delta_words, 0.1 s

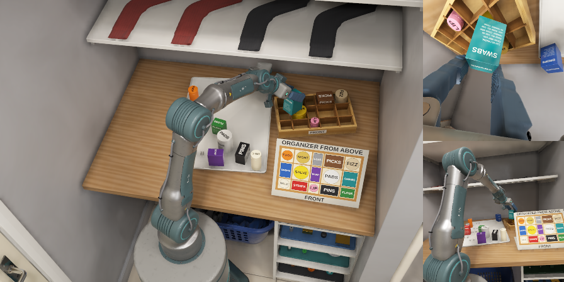R 186 1369 1275, 54 71 44, -64 1 77, 47. Base. Camera 1526, -7 79 61, 100 9 0

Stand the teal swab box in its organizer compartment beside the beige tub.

R right 20 up 1 near 3 ccw 5 close 4 B500500500
